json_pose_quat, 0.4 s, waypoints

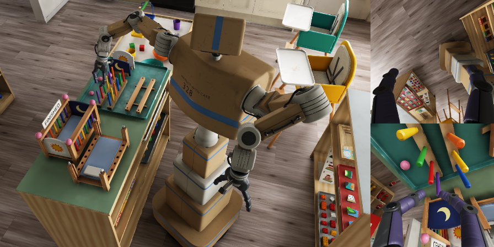R 172 -699 157, 34 1 -94, -3 100 0, 25, tips 0 -22 146, 0 21 147. L 324 373 414, 0 0 -100, 0 -100 0, 126, tips 0 75 146, 0 -74 147. Base. Camera 861 604 1439, -49 -43 -76, -69 72 4
{"right": {"position": [0.172, -0.699, 0.157], "rotation": [0.174, -0.017, 0.985, 0.003], "gripper": 0.025, "thumb": [0.000, -0.022, 0.146], "index": [0.000, 0.021, 0.147]}, "left": {"position": [0.324, 0.373, 0.414], "rotation": [0.000, -1.000, 0.000, 0.001], "gripper": 0.126, "thumb": [0.000, 0.075, 0.146], "index": [0.000, -0.074, 0.147]}, "base": [0.000, 0.000, 0.000]}

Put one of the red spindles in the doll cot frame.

{"right": {"position": [0.164, -0.702, 0.157], "rotation": [0.168, -0.016, 0.986, 0.005], "gripper": 0.026, "index": [0.000, 0.020, 0.146]}, "base": [0.000, 0.000, 0.001]}
